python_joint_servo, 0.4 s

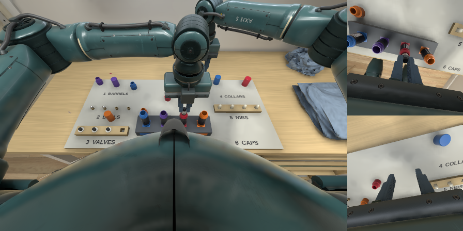R joints 93 20 -97 72 -86 85 -129, 551 -98 121, 0 0 -100, 0 -100 0, 46. L joints 87 11 -85 108 88 -94 97, 344 -33 147, 0 -1 -100, 1 -100 1, 11. Torso joints 369. Base. Head 0 57. Camera 99 0 483, 54 0 -84, 0 -100 0
right.servo_j([1.617, 0.352, -1.697, 1.248, -1.497, 1.483, -2.256])
right.gripper.move(0.046)
left.servo_j([1.523, 0.190, -1.489, 1.879, 1.544, -1.644, 1.695])
left.gripper.move(0.011)
torso.move(0.369)
base.move(0.000, 0.000, 0.000)
head.move(0.002, 0.999)

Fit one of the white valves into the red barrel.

left.servo_j([1.498, 0.192, -1.513, 1.881, 1.511, -1.624, 1.694])
left.gripper.move(0.000)
